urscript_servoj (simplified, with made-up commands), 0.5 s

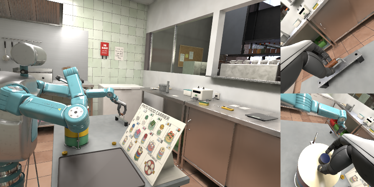R joints 85 37 -43 136 83 -93 55, 378 -65 1031, -16 19 -97, 77 64 0, 26, tips 15 18 124, 15 75 125, 7 43 74. L joints 87 12 -58 40 35 -63 37, 772 196 865, 5 1 -100, -98 -17 -5, 18, tips 15 -29 124, 21 -62 125, 4 -63 125. Torso joints 209. Base. Camera 273 -1104 1279, 45 88 -16, 89 -45 6
right: servoj([1.4876, 0.6400, -0.7546, 2.3662, 1.4537, -1.6184, 0.9642])
right: rq_move(185)
right: set_thumb([0.015, 0.018, 0.124])
right: set_index([0.015, 0.075, 0.125])
right: set_middle([0.007, 0.043, 0.074])
left: servoj([1.5175, 0.2018, -1.0080, 0.7059, 0.6133, -1.0943, 0.6493])
left: rq_move(208)
left: set_thumb([0.015, -0.029, 0.124])
left: set_index([0.021, -0.062, 0.125])
left: set_middle([0.004, -0.063, 0.125])
set_torso([0.209])
set_base([0.000, 0.000, 0.0000])

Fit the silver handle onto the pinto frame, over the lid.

right: rq_move(186)
right: set_middle([0.007, 0.043, 0.073])
left: servoj([1.5174, 0.2024, -1.0080, 0.7074, 0.6132, -1.0950, 0.6499])
left: rq_move(255)
left: set_thumb([0.015, -0.040, 0.122])
left: set_index([0.021, -0.054, 0.124])
left: set_middle([0.004, -0.057, 0.124])
